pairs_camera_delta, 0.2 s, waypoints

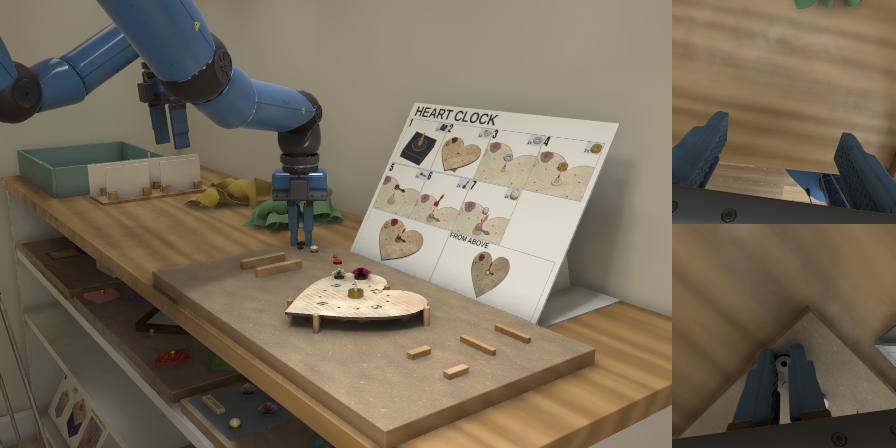R -62 25 1298, 1 97 25, 100 0 -2, 14. L -319 -163 1408, 9 96 27, 54 18 -82, 94. Base. Camera 384, -1 -97 -25

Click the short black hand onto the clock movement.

R: position x=+1 y=+0 z=+1 rotation rx=+0.2 ry=+0.1 rz=-0.5 grip=-14 | L: position x=+0 y=+0 z=+0 | base forward=+0 left=+0 turn_left=+0.0
